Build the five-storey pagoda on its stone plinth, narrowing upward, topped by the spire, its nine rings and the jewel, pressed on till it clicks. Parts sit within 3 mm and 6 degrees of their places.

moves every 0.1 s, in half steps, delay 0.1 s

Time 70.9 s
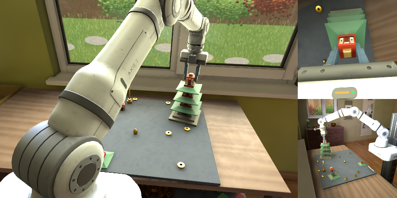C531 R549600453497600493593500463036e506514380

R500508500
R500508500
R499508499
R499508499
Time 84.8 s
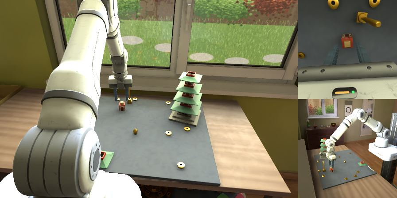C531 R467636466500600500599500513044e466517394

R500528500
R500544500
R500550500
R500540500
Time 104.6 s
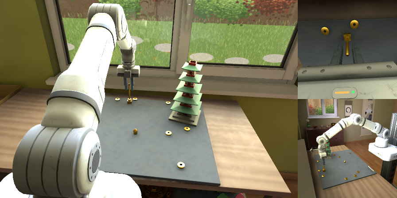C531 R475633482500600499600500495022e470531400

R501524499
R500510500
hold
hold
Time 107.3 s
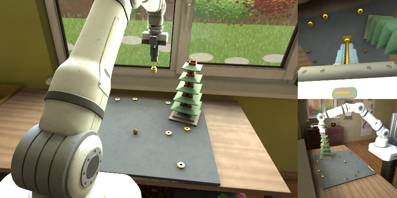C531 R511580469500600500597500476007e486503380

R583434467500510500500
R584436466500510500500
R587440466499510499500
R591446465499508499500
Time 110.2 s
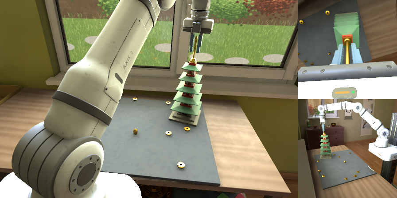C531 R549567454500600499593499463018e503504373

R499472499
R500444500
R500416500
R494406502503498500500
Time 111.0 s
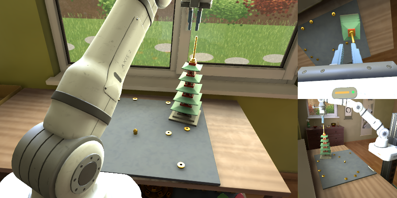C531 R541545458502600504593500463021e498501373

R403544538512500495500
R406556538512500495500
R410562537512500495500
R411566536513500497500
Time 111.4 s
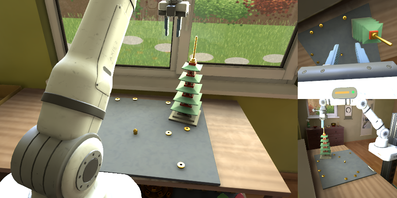C531 R523554465505599511593499463038e489495371

R414568533513500497500
R416570532512500495500
R417574533512500495500
R420576533513500497500
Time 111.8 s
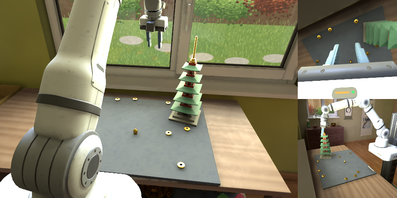C531 R503571472509598520593499463038e478492371

R421578532513500497500
R423580531512498495500
R426582531512498495500
R427584529512500495500
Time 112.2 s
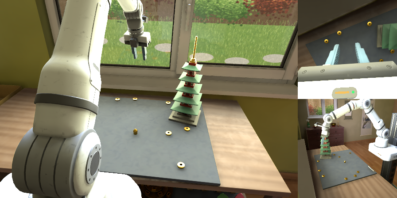C531 R488586478512595528593499463038e473494374

R430586527512500495500
R433588527513500497500
R436590527513500497500
R439592525512500495500
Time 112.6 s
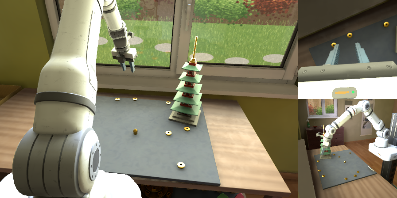C531 R474604484515592536593500463038e466501381

R440596523512500495500
R448598522513500497500
R455602521513500497500
R464598516510500496500
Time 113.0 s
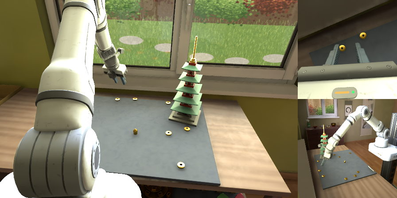C531 R461628489518588544593500463038e457515392

R475590511510500496500
R487570506509500498500
R496548501
R499524501
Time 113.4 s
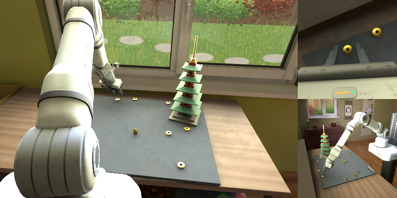C531 R457642491520585549593500463038e454524397

hold
R500500500
hold
hold
R500510500
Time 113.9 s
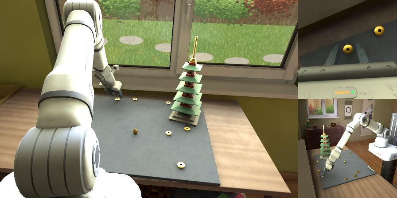C531 R457644491520585549593500463038e454526398

R500522500
R500526500
R500520500
R501508499501500499500
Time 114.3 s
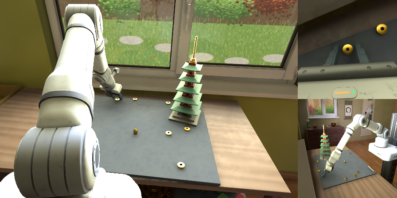C531 R457649491520585549593500463038e454530399

hold
hold
R500500500500500500484
hold
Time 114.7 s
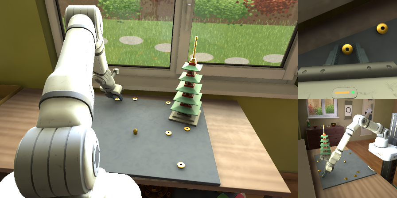C531 R457649491520585549593500463038e454530399

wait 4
R499498499500500500495
hold
hold
R500500500
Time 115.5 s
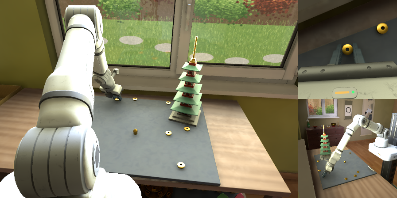C531 R457649491520585549593500463025e454530399

hold
R500496500
R500484500
R506466498
R520438493
R538416485
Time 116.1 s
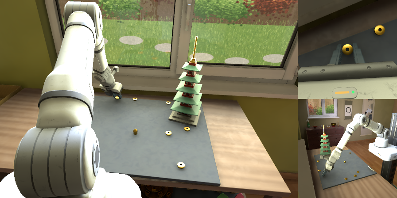C531 R458645490520585549593500463025e454527398

R551408479
R558408475
R561410475
R563410474
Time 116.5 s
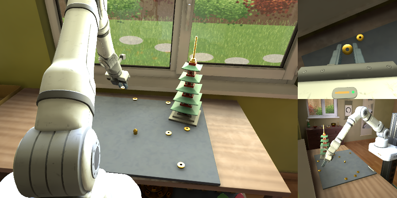C531 R469626486520585549593500463025e460513391

R564412473
R565412474
R565414474
R565416474
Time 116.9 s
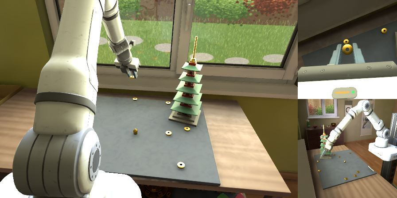C531 R484605481520585549593500463025e469497378

R567416473
R570414473
R570416473
R568418472
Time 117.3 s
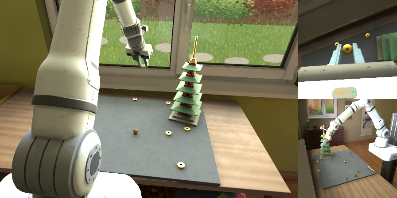C531 R499587475520585549593500463025e474488367

R570418473
R571418472
R573420471
R573422471
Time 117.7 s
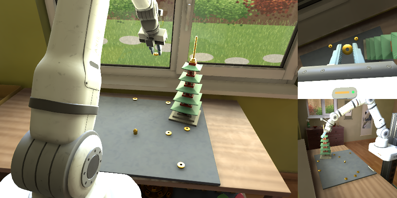C531 R512572470520585549593500463025e478484360

R574422472
R576422471
R577424469
R579428468
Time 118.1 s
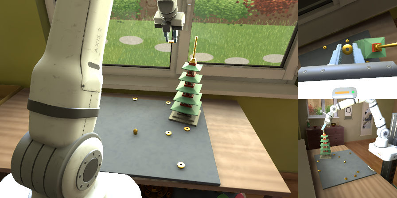C531 R529554463520585549593500463025e483480351

R581436468
R580446470
R570470473
R555498478
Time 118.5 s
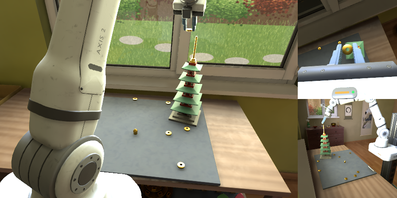C531 R546543457520585549593500463025e488480347

R532518488
R512522495
R501514499
hold
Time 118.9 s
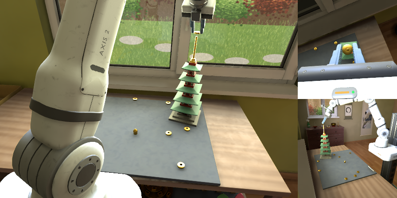C531 R550546455520585549593500463025e489480348

hold
R499500499
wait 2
R500502500
R500504500
R500508500
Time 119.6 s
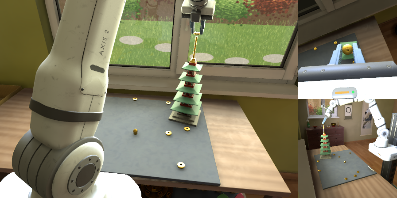C531 R550547455520585549593500463025e489480348

R500510500
R500510500
R500512500
R500528500
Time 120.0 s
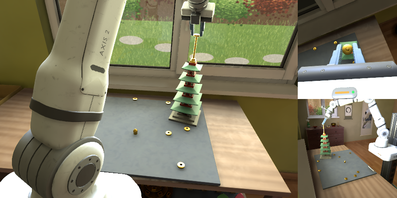C531 R550549455520585549593500463025e490481348

R500548500
R500566500
R501574499
R501572499
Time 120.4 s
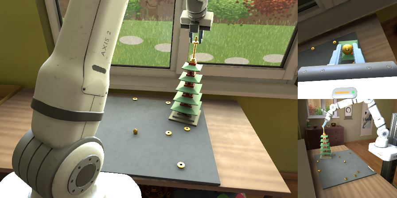C531 R550558455520585549593500463025e491482350

R500558500
R499540499
R499524499
R500510500
